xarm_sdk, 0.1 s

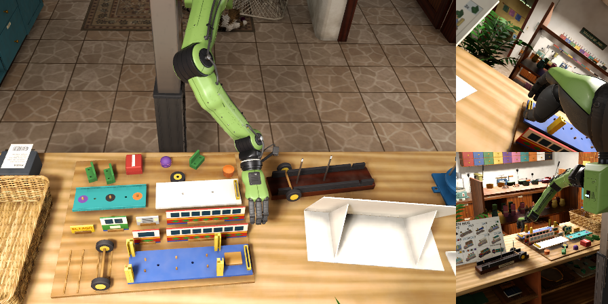R 204 -723 137, 7 -34 -94, 6 -94 34, 29, tips 15 25 125, 21 69 125, 4 69 125, -12 70 122. Base. Camera 44 -1470 1172, 5 70 -72, 100 -3 4
arm.set_servo_cartesian([204.1, -723.4, 137.2, 159.9, -2.7, 4.6])
arm.set_gripper_position(259)
arm.move_thumb(14.6, 24.8, 124.8)
arm.move_index(20.9, 69.1, 125.3)
arm.move_middle(4.1, 69.0, 125.5)
arm.move_ring(-12.5, 69.9, 121.5)
base.move(0.0, 0.0, 0.0)

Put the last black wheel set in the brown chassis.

arm.set_servo_cartesian([193.6, -767.4, 140.7, 162.3, -5.4, 7.0])
arm.set_gripper_position(258)
arm.move_thumb(14.7, 24.7, 124.8)
arm.move_index(20.9, 68.8, 125.3)
arm.move_ring(-12.5, 70.0, 121.5)
base.move(-0.1, 0.0, 0.0)
